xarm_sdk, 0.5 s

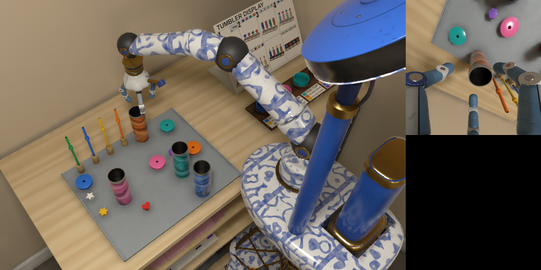R 598 242 1048, 0 0 -100, -5 100 0, 75, tips 0 -45 147, 40 23 146, -39 22 146. Base. Camera -294 674 2084, 48 -38 -79, -64 -77 -2
arm.set_servo_cartesian([597.7, 242.0, 1047.8, -179.9, 0.0, -177.3])
arm.set_gripper_position(449)
arm.move_thumb(0.0, -45.3, 146.6)
arm.move_index(39.8, 23.1, 146.3)
arm.move_middle(-39.1, 22.5, 146.5)
base.move(0.0, 0.0, 0.0)

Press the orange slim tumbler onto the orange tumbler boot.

arm.set_servo_cartesian([603.5, 263.0, 1037.4, -180.1, 0.3, -177.3])
arm.move_thumb(0.0, -45.5, 146.6)
arm.move_index(39.6, 23.3, 146.2)
arm.move_middle(-39.2, 22.4, 146.5)
base.move(0.1, 0.0, 0.0)
